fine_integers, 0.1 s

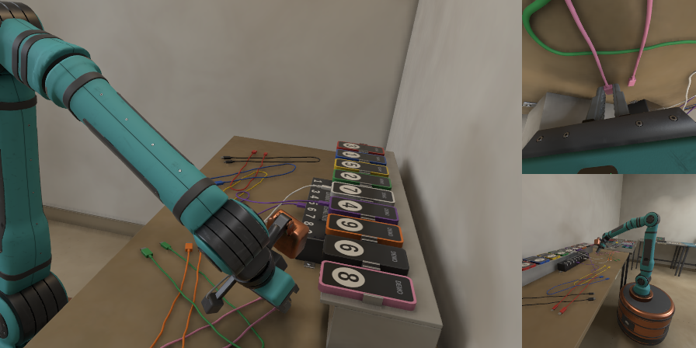R 606 -204 26, 43 40 -81, -68 73 0, 15. Camera 495 -807 513, 8 92 -37, 99 -5 10
60613,-20402,2595,-9283,23631,3034,1491

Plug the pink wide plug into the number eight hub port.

60596,-20266,6661,-8433,23901,2775,41
